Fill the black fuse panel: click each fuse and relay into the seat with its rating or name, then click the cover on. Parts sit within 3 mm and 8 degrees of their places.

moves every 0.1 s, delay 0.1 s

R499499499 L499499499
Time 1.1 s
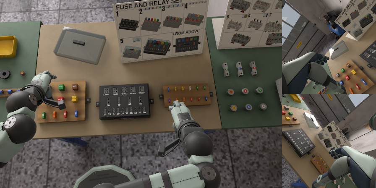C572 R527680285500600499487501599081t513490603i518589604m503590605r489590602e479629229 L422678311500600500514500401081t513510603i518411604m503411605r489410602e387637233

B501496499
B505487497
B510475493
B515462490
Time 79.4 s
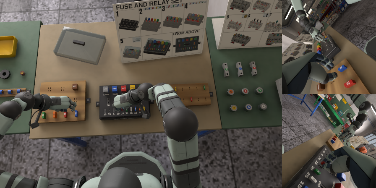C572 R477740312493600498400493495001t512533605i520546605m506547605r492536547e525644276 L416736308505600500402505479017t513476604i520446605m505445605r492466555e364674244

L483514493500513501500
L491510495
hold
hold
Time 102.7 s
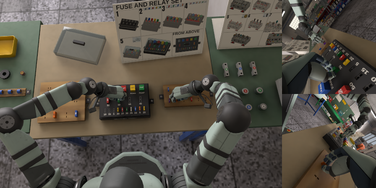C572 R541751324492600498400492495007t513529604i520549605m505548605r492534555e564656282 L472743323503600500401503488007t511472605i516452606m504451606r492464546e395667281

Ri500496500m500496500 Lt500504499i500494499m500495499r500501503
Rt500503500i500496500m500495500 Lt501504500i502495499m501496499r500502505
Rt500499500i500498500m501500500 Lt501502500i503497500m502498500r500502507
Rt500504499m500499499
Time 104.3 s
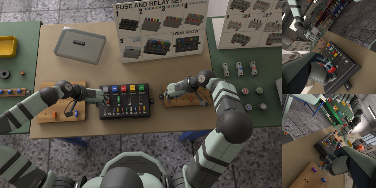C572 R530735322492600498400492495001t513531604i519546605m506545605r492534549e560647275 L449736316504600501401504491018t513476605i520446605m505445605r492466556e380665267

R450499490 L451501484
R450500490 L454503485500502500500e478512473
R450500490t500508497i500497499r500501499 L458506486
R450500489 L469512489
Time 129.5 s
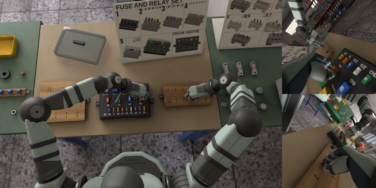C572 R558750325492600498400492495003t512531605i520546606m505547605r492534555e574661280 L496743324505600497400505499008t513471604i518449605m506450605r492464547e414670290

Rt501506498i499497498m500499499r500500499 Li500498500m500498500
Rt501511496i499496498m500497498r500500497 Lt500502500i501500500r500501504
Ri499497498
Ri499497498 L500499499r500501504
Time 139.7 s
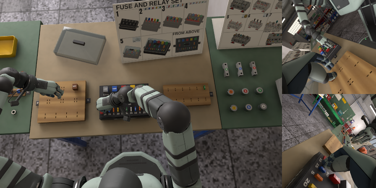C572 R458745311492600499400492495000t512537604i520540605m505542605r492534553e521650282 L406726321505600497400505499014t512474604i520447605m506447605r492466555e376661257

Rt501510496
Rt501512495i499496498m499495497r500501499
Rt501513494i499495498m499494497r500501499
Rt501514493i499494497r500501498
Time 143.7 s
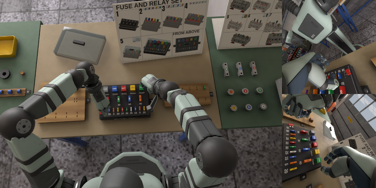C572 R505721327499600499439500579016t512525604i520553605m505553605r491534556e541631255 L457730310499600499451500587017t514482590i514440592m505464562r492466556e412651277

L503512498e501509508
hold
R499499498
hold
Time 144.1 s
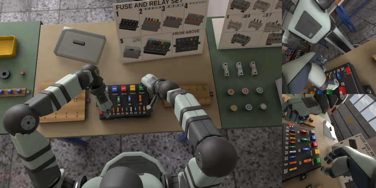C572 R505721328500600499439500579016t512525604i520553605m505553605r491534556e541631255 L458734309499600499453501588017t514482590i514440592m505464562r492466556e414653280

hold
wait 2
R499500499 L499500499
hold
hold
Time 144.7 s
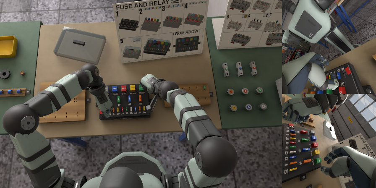C572 R505721327499600499439500579016t512525604i520553605m505553605r491534556e541631255 L458734309499600499453500588017t514482590i514440592m505464562r492466556e414653279

hold
L497504499500502500500
L494509498500505500500
L490516498500510500500
L488521498500514500500
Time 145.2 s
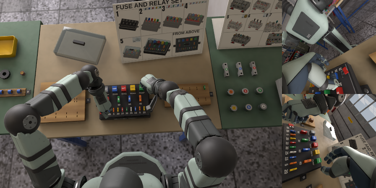C572 R505721327500600499439500579016t512525604i520553605m505553605r491534556e541631255 L456736309499600499457501590017t514482590i514440592m505464562r492466556e415653280

L489519499500513500500
L492514499500508500500
L495508499501504500500
hold
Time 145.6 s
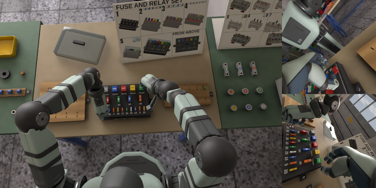C572 R505721327499600499439500579016t512525604i520553605m505553605r491534556e541631255 L452744309499600499471501596017t514482590i514440592m505464562r492466556e421654282

L500499498500500500500
hold
L500499499
hold
L500503499
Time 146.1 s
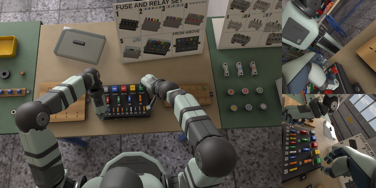C572 R505721327499600499439500579016t512525604i520553605m505553605r491534556e541631255 L452744309499600499472501596017t514482590i514440592m505464562r492466556e421654282

L500505499
L500506499
L500505500
L500505499
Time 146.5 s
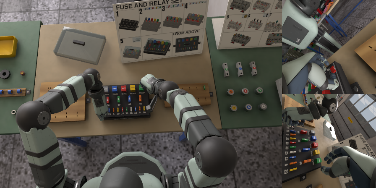C572 R505721327499600499439500579016t512525604i520553605m505553605r491534556e541631255 L452746309499600499472501596017t514482590i514440592m505464562r492466556e421655283

L500504499
L500504499
L500504499
L500504499
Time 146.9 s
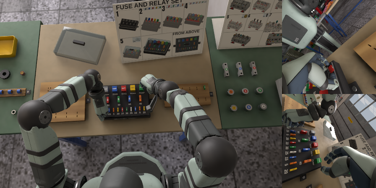C572 R505721327499600499439500579016t512525604i520553605m505553605r491534556e541631255 L452748309499600499472501596017t514482590i514440592m505464562r492466556e422656284

L500499499
hold
hold
hold
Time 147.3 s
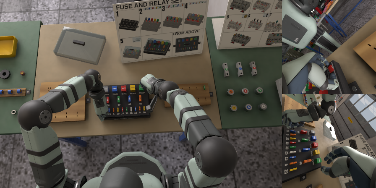C572 R505721327499600499439500579016t512525604i520553605m505553605r491534556e541631255 L452748309499600499472501596017t514482590i514440591m505464562r492466556e422656284

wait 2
Lt500499500i500501500
Lt500496500i500504500
Lt501495500i501505500
Li501505500
Li501505500
Lt500498500i500505500
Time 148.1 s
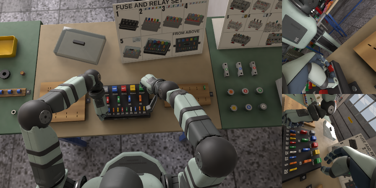C572 R505721327499600499439500579016t512525604i520553605m505553605r491534556e541631255 L452748309499600499472501596011t514478591i515444592m505464562r492466556e422656284

Lt500498500i500505500
L500500499t499500500i499500500
Lt500499499i500502499m500500499r500500499
L500501499t500497498i501504498m500500497r500500497
Lt501496498i501505497
Lt501495498i501506497m500500497
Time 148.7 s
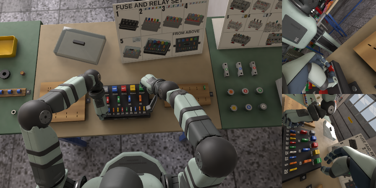C572 R505721327499600499439500579016t512525604i520553605m505553605r491534556e541631255 L452748309499600499472501596008t514476590i515448591m505464561r492466555e422657284

Li501506498m500500497r500500498
Lr500500498
Lm500500497r500500498
hold
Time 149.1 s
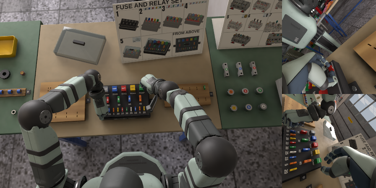C572 R505721327499600499439500579016t512525604i520553605m505553605r491534556e541631255 L452748309499600499472501596007t515476590i515448591m505464557r492466552e422657284

Lm500500497r500500498
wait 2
L499499499m500499498r500499498
L499497499
L500493499
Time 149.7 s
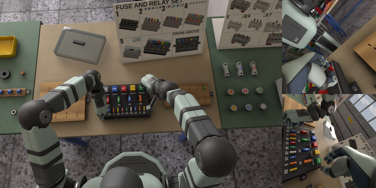C572 R505721327499600499439500579016t512525604i520553605m505553605r491534556e541631255 L452748309499600499472501596007t515476590i515448592m505463554r492466549e422657284

L500490499
L500488499t500495498r500499499
L500487498
L500491498
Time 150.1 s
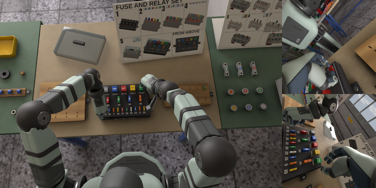C572 R505721327499600499439500579016t512525604i520553605m505553605r491534556e541631255 L452745309499600499472501596008t515475590i515448592m505462553r492465548e421655282

hold
hold
R501499500 L500497500
R502499501 L500495500
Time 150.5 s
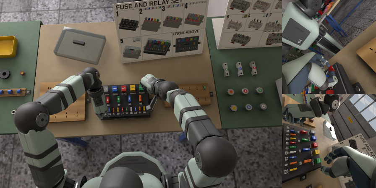C572 R505721327500600499439500579016t512525604i520553605m505553605r491534556e541631255 L452743309499600499472501596008t515476590i515448592m505462553r492464547e421654281

R502499501499502500500 L501494499
R502499501498505501500 L501494499
R502499502496511501500 L501493500
R502499502494515502500 L500494500500499500500
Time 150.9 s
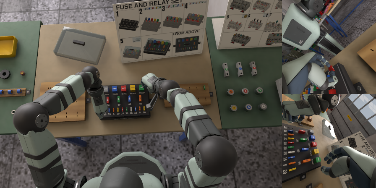C572 R506721328499600497443502582016t512525604i520553605m505553605r491534556e541631255 L452740309499600499472501596008t515476590i515448592m505462553r492464547e421653281

R502499502494517502500 L500494501499493499500
R502499502494518502500 L501494501497486499500
R502499502493519502500 L501494502496482499500
R502499502493519502500 L501495502496482499500
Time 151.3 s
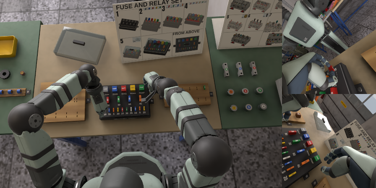C572 R507721329494599489465509593016t512525604i520553605m505553605r491534556e538631255 L453738310500600496459504591008t515476590i515448592m505462553r492464547e417653281

R503499502493518502500 L502495502496482498500
R503499502493517502500 L502495502495483498500
R503499502493518502500 L502495502495482498500
R503499502494518502500 L503496503496482498500
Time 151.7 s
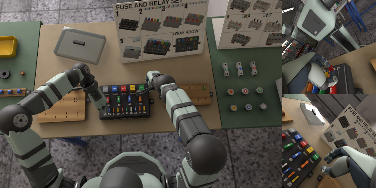C572 R508720330487597480490519598016t512525604i520553605m505553605r491534556e536631256 L453736311504599490437511577008t515476590i515448592m505462553r492464547e407658281

R503499502494518502500 L503496503496482498500
R503499502493517502500 L503496503495483498500
R504499502493518502500 L503497503495483498500
R504499502493518502500 L503497503495483498500
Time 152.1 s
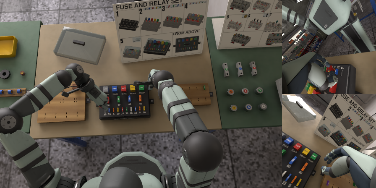C572 R508720332478594475515528595016t512525604i520553605m505553605r491534556e534632258 L455734313510598485420517558008t515476590i515448592m505462553r492464547e397664280

R503499501493518502500 L503497503495482498500
R503499501494517502500 L503498503495483498500
R503499501494518502500 L503498503495483498500
R504499501493518502500 L504498504495483498500
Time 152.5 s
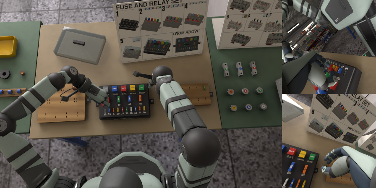C572 R509720333469591473538538584016t512525604i520553605m505553605r491534556e534633260 L456734314517597481409523534008t515476590i515448592m505462553r492464547e389670278

R504499501493518502500 L504498504495482497500
R504500501493518502500 L504499503495482497500
R503499501493517502500 L503499503495483497500
R503499501493517502500 L503498503494483498500
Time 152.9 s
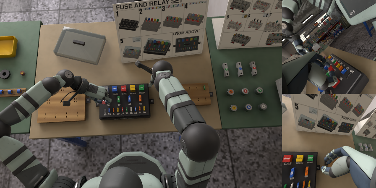C572 R510720334459587473557548567016t512525604i520553605m505553605r491534556e534634263 L458733316526594480404528508008t515476590i515448592m505462553r492464547e382675275

R503500501494518502500 L504498503494483497500
R504500501494518502500 L504499503495483497500
R504499501493518502500 L504499503495483497500
R504499501493517502500 L503499503494483497500
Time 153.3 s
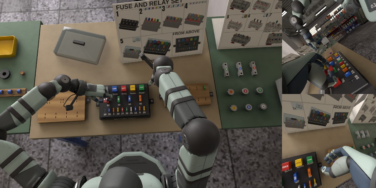C572 R511720335450583477570555545016t512525604i520553605m505553605r491534556e535636266 L459733318534592479407531482008t515476590i515448592m505462553r492464547e377679272

R503499501495512502500 L503499503494483497500
R503499501497507501500 L504498503494483497500
R503499501 L504498502494483497500
R503499501500501500500 L504499502494483497500
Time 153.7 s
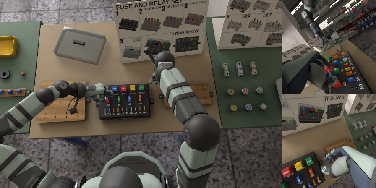C572 R512719336445581479575559530016t512525604i520553605m505553605r491534556e536638269 L461732320543588481416532456008t515476590i515448592m505462553r492464547e373682268

L503499503495484496500
L504499503495483496500
R501500499 L504499503494483496500
L504499503494483496500
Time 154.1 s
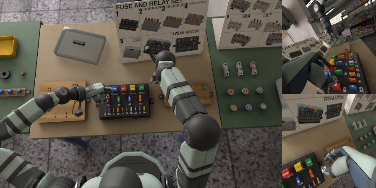C572 R513719336445581480575559530016t512525604i520553605m505553605r491534556e536638270 L463732321552584486431532435008t515476591i515448592m505462553r492464547e370685265

L504499503494483496500
L504499502494484496500
L504499502494484496500e499504500
L504499502494483496500e500504501
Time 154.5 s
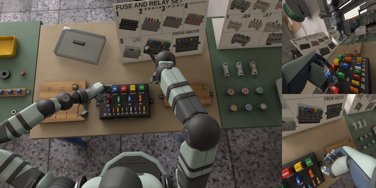C572 R513719336445581480575559530016t512525604i520553605m505553605r491534556e536638270 L464732323560580492451528417008t515476591i515448592m505462553r492464547e369686264

L504499502494484496500
L504499502494484496500
L504498503494484495500
L504498502494483495500
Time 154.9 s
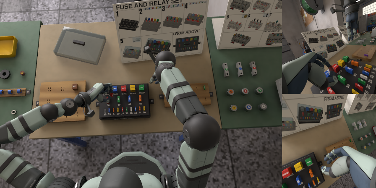C572 R513719336445581480575559530016t512525604i520553605m505553605r491534556e536638270 L466732325566575500474523406008t515476591i515448592m505462553r492464547e369686264

L505499502494483495500
L505499502494484495500
L505499502494484495500
L505499502494484496500
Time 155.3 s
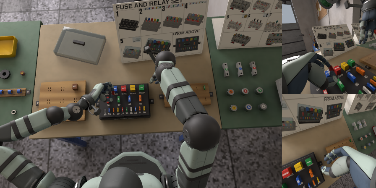C572 R513719336445581480575559530016t512525604i520553605m505553605r491534556e536638270 L467731327570571510499515401008t515476591i515448592m505462553r492464547e371684267

L505499502494484495500
L505499502494484495500t499495498i501507497
L505499502494484495500e520487516
L505499502494484495500
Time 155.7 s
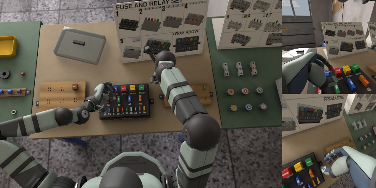C572 R513719336445581480575559530016t512525604i520553605m505553605r491534556e536638270 L469731328571567521523505403008t515476591i515448592m505462553r492464547e377679272

L505499503496490496500
L505498503
L504499503500499500500
L503499503
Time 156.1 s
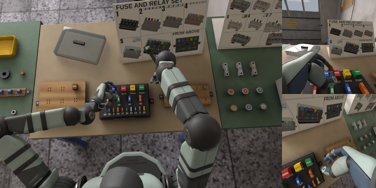C572 R513719336445581480575559530016t512525604i520553605m505553605r491534556e536638270 L471731330572565526535500406008t514476591i515449592m505462553r492464547e384675277

L504498503
L505498503
hold
hold
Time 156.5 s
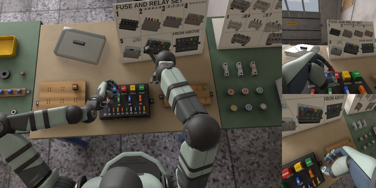C572 R513719336445581480575559530016t512525604i520553605m505553605r491534556e536638270 L472730332571565527535500406008t514476591i515449592m505462553r492464547e386674278

hold
R491500498
R482501498
R471502498
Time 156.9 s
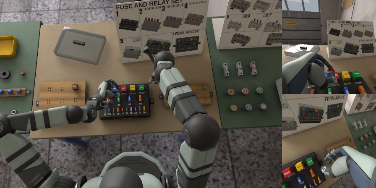C572 R510719336445581480575559530016t512525604i520553605m505553605r491534556e536638270 L472730332571565527535500406008t514476591i515449592m505462553r492464547e386674279

R463502497
R456502496
R453503496500500501500
R457503496
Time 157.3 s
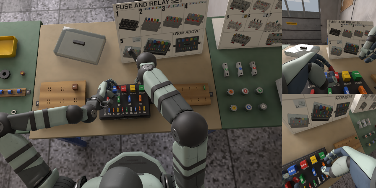C572 R494720335445581479575559530016t512525604i520553605m505553605r491534556e529640272 L472730332571565527535500406008t514476591i515449592m505462553r492464547e386674279

R465502497
R475501497
R484501497
R492500498
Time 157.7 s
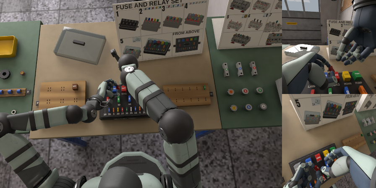C572 R480721334445581479575559529016t512525604i520553605m505553605r491534556e521643274 L472730332571565527535500406008t514476591i515449592m505462553r492464547e387674279

hold
hold
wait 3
R502499499
hold
